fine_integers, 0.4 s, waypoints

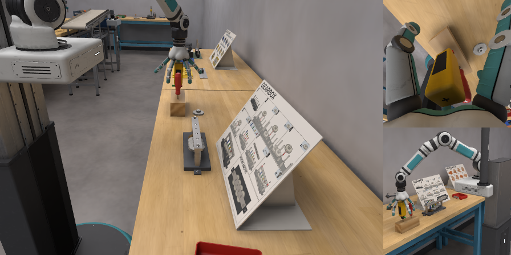R 436 490 1017, -1 2 -100, 8 -100 -2, 155, tips 0 -86 147, 112 -36 129, 51 69 147, -50 69 147, -113 -37 129. Base. Camera 481 -791 1372, 2 90 -44, 100 -1 3
43633,48999,101691,-31226,-1207,155,15545,0,-8581,14685,11249,-3636,12939,5061,6939,14700,-5049,6898,14693,-11251,-3699,12939,0,0,0

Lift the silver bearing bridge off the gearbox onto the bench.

43832,47647,110230,-31015,-3846,173,12615,0,-7243,14676,11302,-3643,12890,4059,5579,14700,-4057,5561,14692,-11253,-3709,12952,-2,-4,0
